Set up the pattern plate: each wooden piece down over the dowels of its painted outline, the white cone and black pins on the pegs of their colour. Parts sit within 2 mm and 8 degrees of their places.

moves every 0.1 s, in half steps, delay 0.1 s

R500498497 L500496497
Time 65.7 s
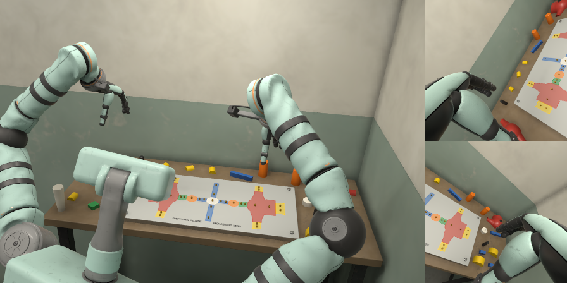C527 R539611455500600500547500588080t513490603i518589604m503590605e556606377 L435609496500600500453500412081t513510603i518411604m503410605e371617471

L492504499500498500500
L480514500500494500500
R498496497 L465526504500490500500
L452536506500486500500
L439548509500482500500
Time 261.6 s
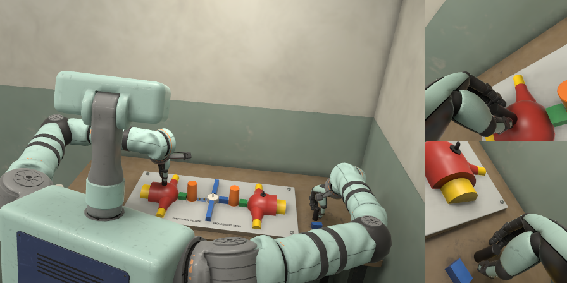C527 R587683494500600500478500598024t513520605i518556606m504557606e582630400 L467667514505600506523505403018t512479605i519448606m504449605e395620491

Rt499505500i500494500m500494500 L499460498t500504500
Rt499505500i500494500m500494500 L499458498t500500499
Rt500505500i500494500m500494500 L499466498i500499500
R497496500t500501500i500499500m500494500 L499478498t500499500
Rt500500499i500499499 L499488498
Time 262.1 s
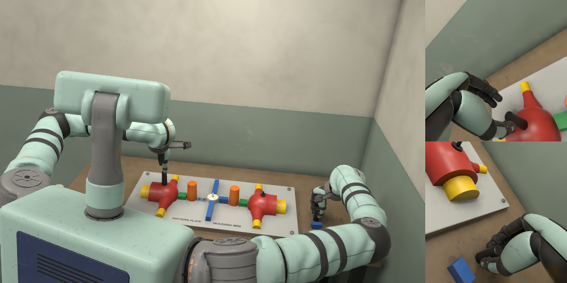C527 R587683494500600500478500598012t512524605i518550606m504548606e582630400 L467657514505600506523505403033t513483604i518437605m504438605e395614491

Rt501507498i500494498m500499499
Rt501509498
L498496497
Rt500507499
hold
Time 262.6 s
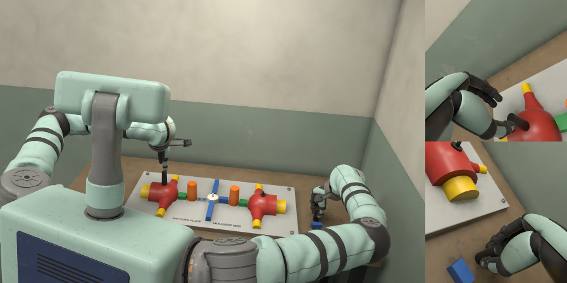C527 R587683494500600500478500598011t512525605i518549606m504548606e582630400 L467657514505600506523505403033t512483605i518438606m504438606e395613491

hold
R496496498
hold
hold
hold
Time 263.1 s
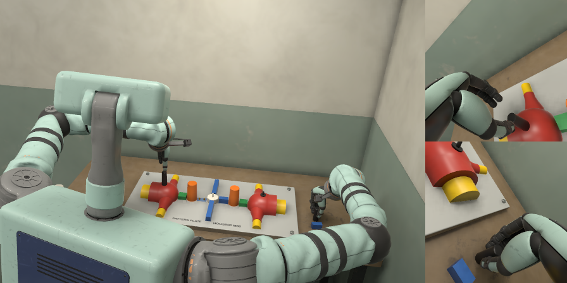C527 R587683494500600500478501598011t512525605i518549606m504548606e582630400 L467657514505600506523505403033t512483605i518438606m504438606e395613491

R499490498
R497482500
R494470499502502499500t502506498m500498499
R487462500500504500500
R468456504501508502500e499470506
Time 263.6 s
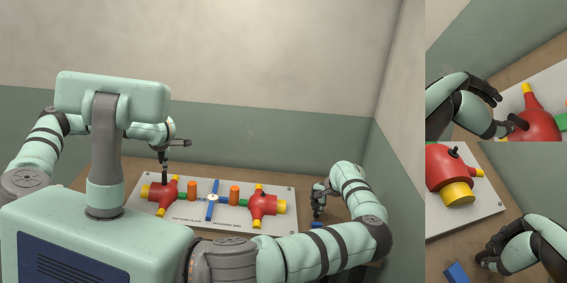C527 R586678494500600500479500598011t512525605i518549606m504548605e582627399 L467657514505600506523505403033t512483605i518438606m504438606e395613491

R450454510501514502500
R432456514500516500500
R420462518498518501500 L497498500
R416464518500518503500
R416466518501518502500
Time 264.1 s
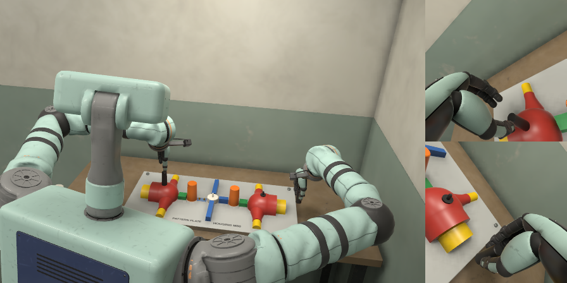C527 R567668499499600500495500600011t513525605i518549606m504547605e580618402 L467657514505600506523505403033t512483605i518438606m504438606e395614491

R418466517501518502500
R418466517501518502500
R430470513501516502500
R446478511501512502500
R465490507500508500500
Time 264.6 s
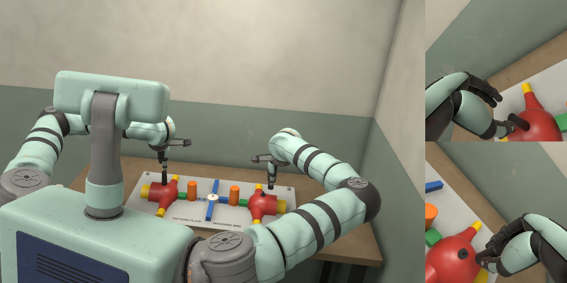C527 R548660503499600501510499599011t513525605i518549606m504547605e575612411 L467657514505600506523505403033t512483605i518438606m504438606e395613491

R482500503500504500500
R492502499
hold
hold
hold
R499506496503500500500
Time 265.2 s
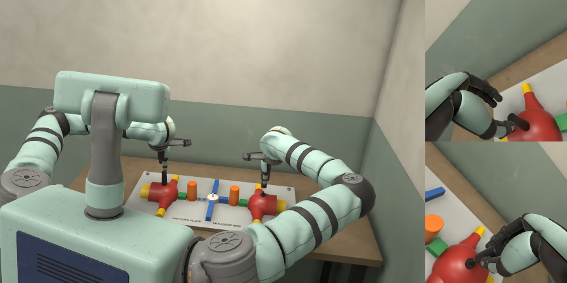C527 R545661504499600501512499599011t513525605i518549606m504547605e574612412 L467657514505600506523505403033t512483605i518438606m504438606e395613491

R501514494505500504500
R502512496
R500512497
R498512497502502499500
R496512498
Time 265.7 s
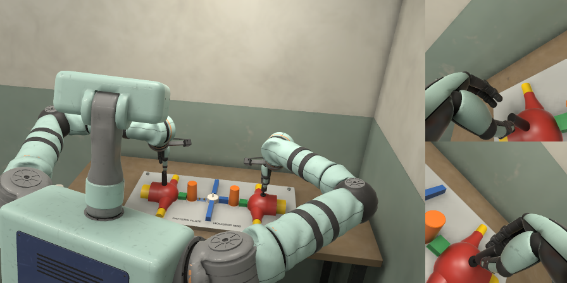C527 R546665503497600503512497599011t513525605i518549606m504547605e576614411 L467657514505600506523505403033t512483605i518438606m504438606e395613491

R499512498500500500500
R499512498
R499506498
hold
hold
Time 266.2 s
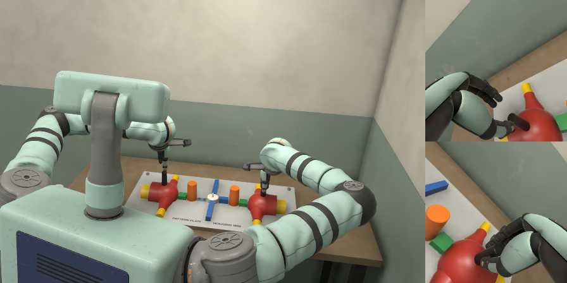C527 R546668503497600504513497599011t513525605i518549606m504547605e576616411 L467657514505600506523505403033t512483605i518438606m504438606e395613491

hold
hold
R500500497
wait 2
Rt501505500i499496499m500499500
Rt500502500i500499500m500499500
R500498497t500499500i500501500m500501500
Ri500501500m500502500
Rt500498500i500502500m500503500
Rt500497500i500502500m500503500
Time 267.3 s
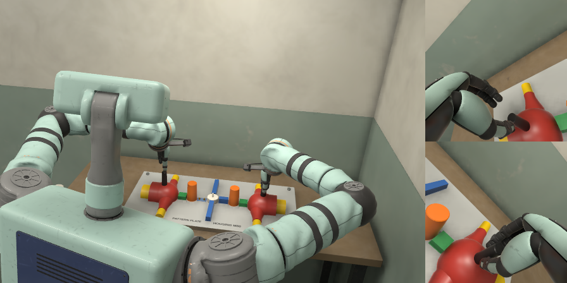C527 R546668503497600504513497599014t513523605i518551606m504549605e576616411 L467657514505600506523505403033t512483605i518438606m504438606e395614491

Rt500494500i500507499m500507500
Rt500490500i500512499m500512500
Rt500489500i500514499m500515500
Rt500493500
Rt500498500i499505500
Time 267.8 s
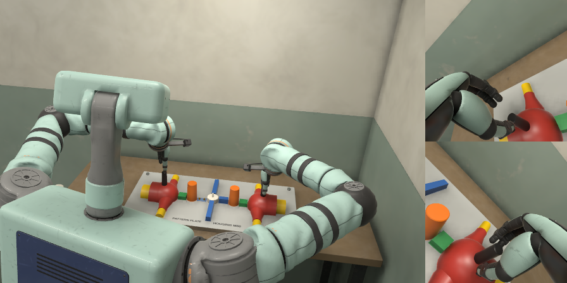C527 R546668503497600504513497599040t512512605i518565605m503565605e576616411 L467657514505600506523505403033t512483605i518438606m504438606e395613491

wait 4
R499496498
hold
R499490498
R499484498
R498472497
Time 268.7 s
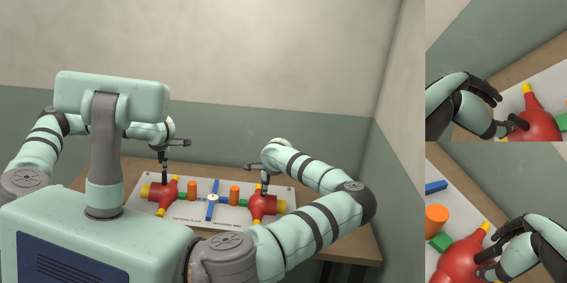C527 R546667503497600504513497599042t513512605i517567605m503567605e576615411 L467657514505600506523505403033t512483605i518438606m504438606e395613491

R502464496
R524478485500498500500e508486484
R548500474499496498500
R565518466499494498500
R572528463499494498500
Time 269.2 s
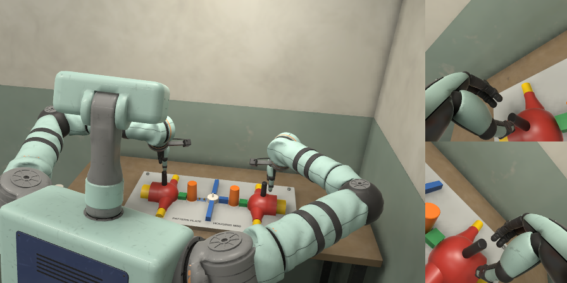C527 R553664500498600503510497599042t513512605i517567605m503567605e579614404 L466657514505600506523505403033t512483605i518438606m504438606e395614491

R574530462496494498500
R574530462496494498500
R574532462499492498500
R571532461499494498500
R559526468498496497500
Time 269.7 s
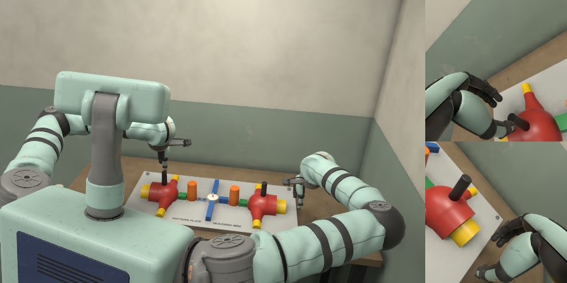C527 R574673490499600501504499600042t513512605i517567605m503567605e584618392 L467657514505600506523505403033t512483605i518438606m504438606e395614491

R546518475499496498500
R534512482499496498500
R520506487
R508500494
hold
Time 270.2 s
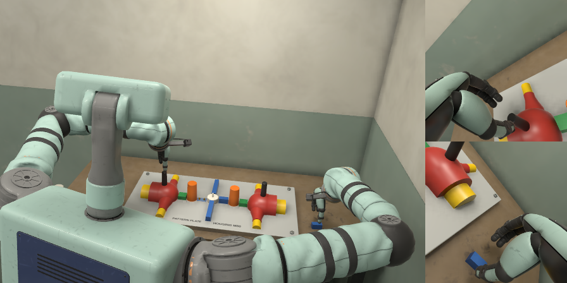C527 R585678484500600500501500600042t513512605i517567605m503567605e586620388 L467657514505600506523505403033t512483605i518438606m504438606e395614491

hold
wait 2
R496496498
R494496499
hold
hold
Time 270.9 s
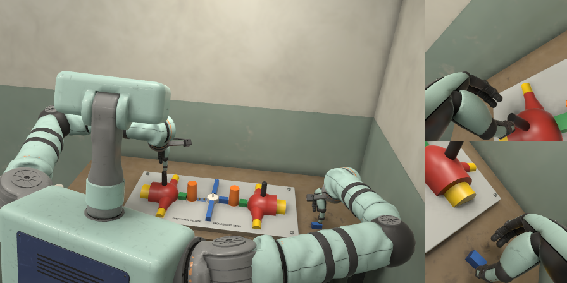C527 R585678484500600500501500600042t513512605i517567605m503567605e586620389 L467657514505600506523505403033t512483605i518438606m504438606e395614491

hold
R498510497t500507500i500495500m500495500
R499522496
R499526496t500507500i500495500m500495500
R499524498t500506500i500494500m500495500
R499520498t500506500i500494500m500495500
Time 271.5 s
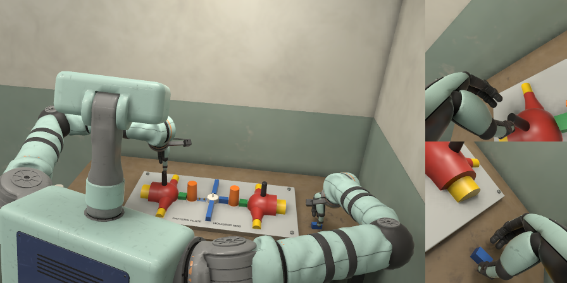C527 R585683484500600500501500600030t513519605i517562606m504561605e586623389 L467657514505600506523505403033t512483605i518438606m504438606e395614491

R498514497t500506500i500494500m500495500
R496506498t500505500i500494500m500495500
R497502500t500506500i500494500m500495500
Rt500506500i500494500m500495500
Rt500506500i500494500m500494500
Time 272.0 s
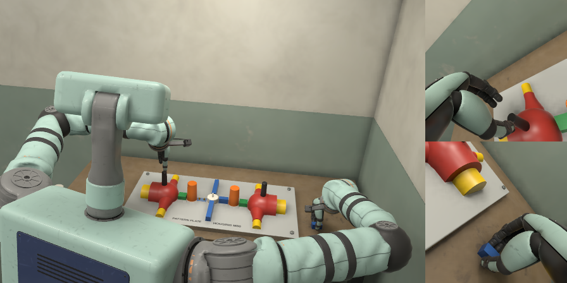C527 R585687484500600500501500600013t513527605i517553606m504554606e585624389 L467657514505600506523505403033t512483605i518438606m504438606e395614491

Rt500503499i500498499m500499499
R498498497t501508497i500495498m500498499
Rt501514495i500492497m500497498
Rt501517494i500490496m500495498
Rt501515495
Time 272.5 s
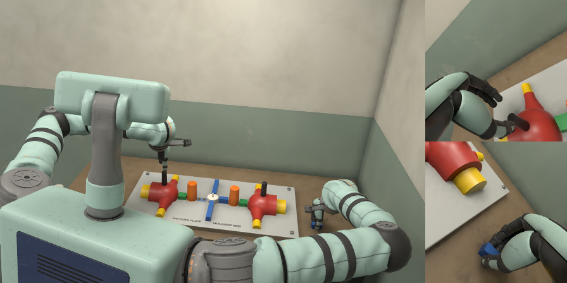C527 R585687484500600500501500600010t513529605i518551606m503552605e585624389 L467657514505600506523505403033t512483605i518438606m504438606e395614491

hold
Ri499490497 L496496498500502500500t500502500i500498500m500498500
R497488500 L484496495500506500500t500508500i500492500m500492500
R497480500e498486504 L470496493500510500500t500513500i500487500m500487500
R496466498e498480501 L452498496498516501500t500512500i500489500
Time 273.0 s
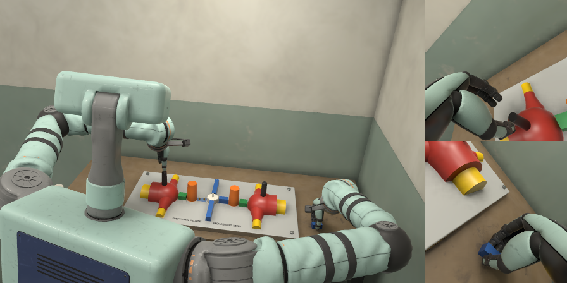C527 R585686484500600500501500600010t512529605i518551606m503552605e585622389 L465657513505600506520505402042t512488605i518433606m504433606e390614490

R494452499 L439500499498522501500e425528484
R488434501500502500500 L425502504498528501500
R478420504 L416504511498534501500
R459416509500504500500 L412506514500534503500
R442418513 L411504512498534504500
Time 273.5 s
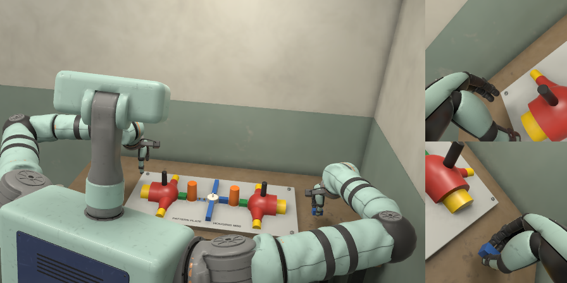C527 R581670485500600500502500600010t512529605i518551606m503552605e585614389 L446658515505600503494504400061t512498605i518424606m504424606e364619480

R427432520500504500500 L410504500497534502500
R413448524498504501500 L409506489498536501500
R405466524498504501500 L408504474500536503500
R402482526500504500500 L408504462498534504500
R401492528500504500500 L410504450497534502500
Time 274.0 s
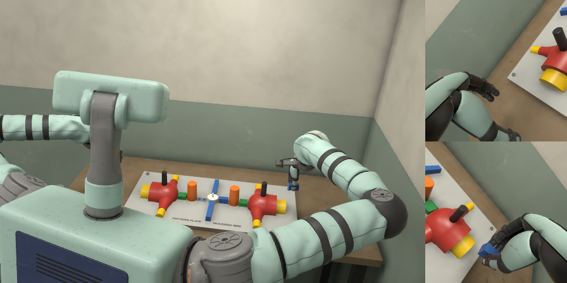C527 R559656491500600500507500600010t512529605i518551606m503552605e581609399 L420660512503600501461502408061t512498605i518424606m504424605e341605454

R401500528501504502500t503515495 L412504444497534502500
R402506526501504502500e464494565 L412502441497532502500e497422397
R402510526e458494567 L415502447498530501500e497456410
R401512528502504499500 L424504460500526500500e491488432
R399512526 L439508473498522501500
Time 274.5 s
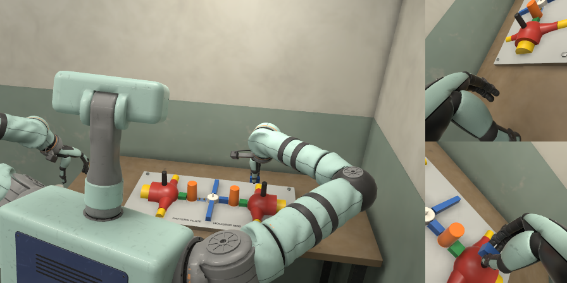C527 R531658500500600500510500599010t513529605i518551606m503552605e570607417 L396662498500600501434501425061t512498605i518424606m504424605e339586426

R399512526501504502500 L460510483496516501500
R402516526501504502500 L479510489497510500500
R408530524500504500500 L492506493500506500500
R419542522500504500500
R441548515503504500500
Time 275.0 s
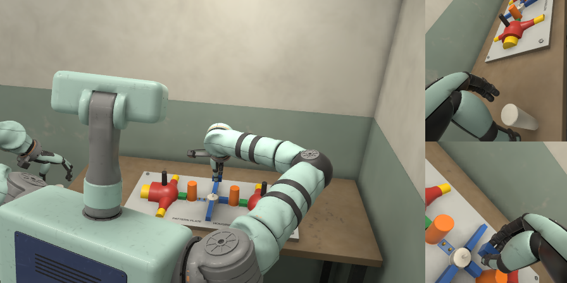C527 R503664508500600499515501599010t513529605i518551606m503552605e552610434 L388664495500600500426501432061t512498605i518424606m504424605e337589423

R465550507
R486540501
R498526497501500502500
R502512496
hold
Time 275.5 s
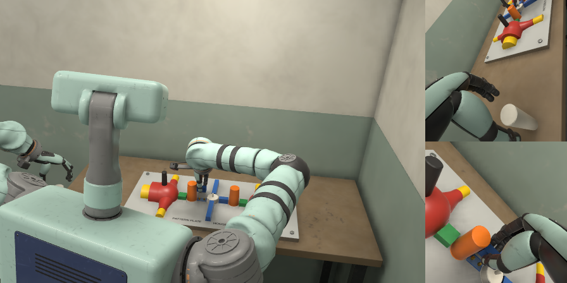C527 R496676509500600500516500599010t513529605i518551606m503552605e548616437 L388664495500600500426500432061t512498605i518424606m504424605e337589423

hold
hold
hold
hold
R505498496
R506498498
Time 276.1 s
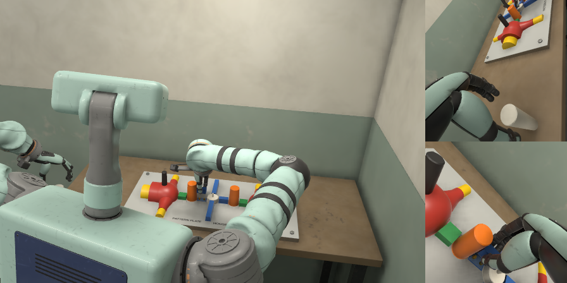C527 R497676509500600500516500599010t513529605i518551606m503552605e548617437 L388664495500600500426500432061t512498605i518424606m504424605e337589423

hold
hold
R502498496
R501508494500498500500
R499518496500496500500
R499518496
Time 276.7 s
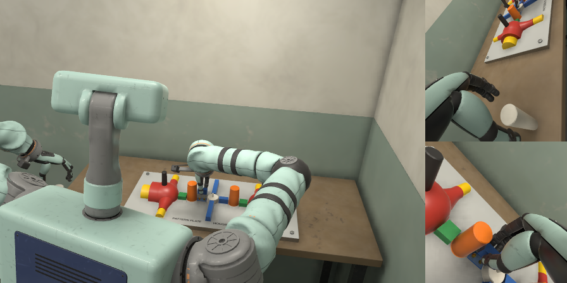C527 R497678509500600500515500599010t513529605i518551606m503552605e549618437 L388664495500600500426500432061t512498605i518424606m504424605e337589423

R500516497
R500512497
R500508497t501515495 L500496497
R500506497
R500506497
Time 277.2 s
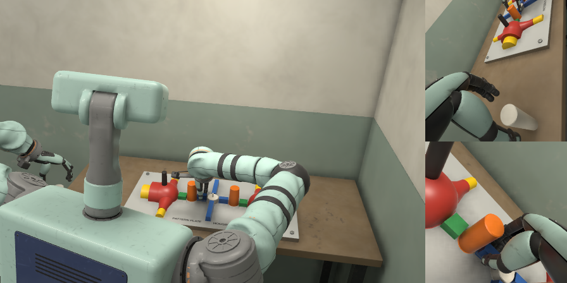C527 R497682509500600500514500599010t513529605i518551606m503552605e549621437 L388664495500600500426500432061t512498605i518424606m504424605e337589423

hold
hold
R502498496
hold
hold
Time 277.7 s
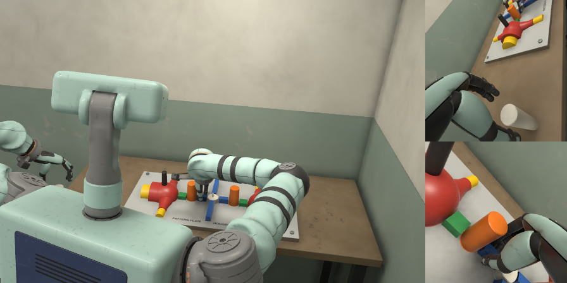C527 R497683509500600500514500599010t513529605i518551606m503552605e549621437 L388664495500600500426500432061t512498605i518424606m504424605e337589423

hold
Rt500508498i499495498m500498499 L502514499t500497500i500504500m500505500
Rt500499500i500499500m500499500 L502532499498498501500
R502496499i500501500m500501500 L503540498t500496500m500505500
Rt500498500i500501500m500502500 L503540498t500497500i500504500m500505500
R500492497t500498500i500502500m500503500 L503536498t500496500i500504500m500505500
